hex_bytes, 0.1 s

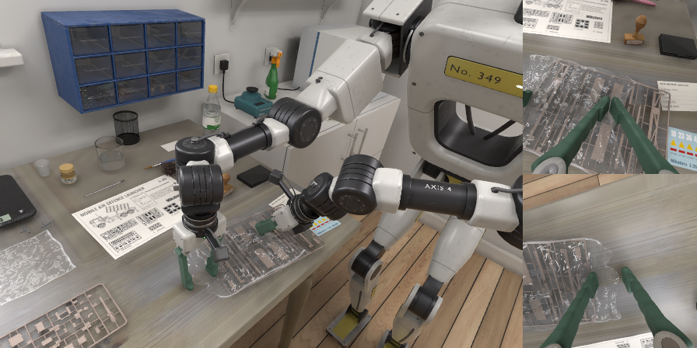R -64 614 501, 1 100 1, -75 2 -66, 45. L 77 587 643, -43 79 44, 71 0 70, 1. Camera 630, 7 55 83, 99 -12 0

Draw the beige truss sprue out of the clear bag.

7FF800800800800800A2B8028027F97FF829802FFF
